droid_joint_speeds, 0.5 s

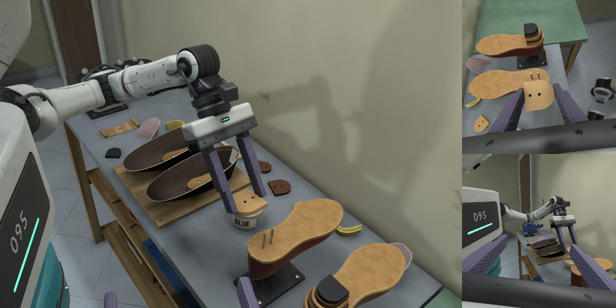R joints 22 29 4 127 -61 82 -27, 315 -72 1153, -12 99 -7, 99 11 -13, 128. L joints 43 63 -24 122 -88 84 -12, 439 208 1016, 29 -50 -81, -86 -51 0, 59. Torso joints 357. Camera 320 -303 1522, 13 78 -61, 99 -14 4

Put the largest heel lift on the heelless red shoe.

[0.00, 0.00, 0.00, 0.00, 0.00, 0.00, 0.00, 0.00, 0.00, 0.00, 0.00, 0.00, 0.00, 0.00, 0.00, 0.62, 0.000]
